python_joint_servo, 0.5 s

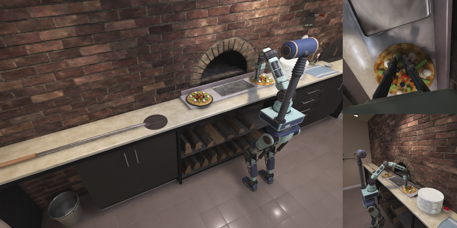R joints -4 42 -41 79 28 69 -131, 560 -209 50, 0 0 -100, 100 2 0, 21. Torso joints 407. Base. Camera -863 1353 1030, 75 -28 -60, -38 -92 -5
arm.servo_j([-0.068, 0.726, -0.716, 1.383, 0.483, 1.211, -2.279])
arm.gripper.move(0.021)
torso.move(0.407)
base.move(0.000, 0.000, 0.000)

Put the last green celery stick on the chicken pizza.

arm.servo_j([-0.081, 0.566, -0.790, 1.376, 0.398, 1.363, -2.298])
arm.gripper.move(0.061)
